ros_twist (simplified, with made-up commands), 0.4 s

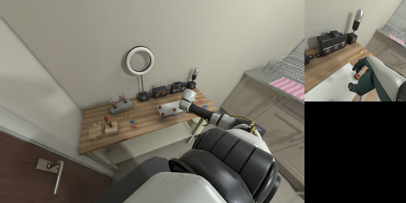R 363 -599 72, 26 2 -97, 8 -100 0, 38, tips 15 20 124, 23 73 126, 6 74 125, -10 40 66, -21 39 60. Base. Head -36 47. Camera 53 -53 697, 55 -39 -74, -59 -81 0

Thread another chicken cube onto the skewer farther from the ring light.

twist: {linear: {x: -0.045, y: -0.064, z: -0.012}, angular: {x: -0.01, y: 0.01, z: -0.14}}
gripper: {position: 0.038}
thumb: {thumb_x: 0.000, thumb_y: 0.000, thumb_z: 0.000}
index: {index_x: 0.000, index_y: 0.000, index_z: 0.000}
middle: {middle_x: 0.000, middle_y: 0.000, middle_z: 0.000}
ring: {ring_x: 0.000, ring_y: 0.000, ring_z: 0.000}
little: {little_x: 0.000, little_y: 0.000, little_z: 0.000}
cmd_vel: {linear: {x: 0.000, y: 0.000}, angular: {z: 0.000}}
head: {pan: 0.00, tilt: 0.00}
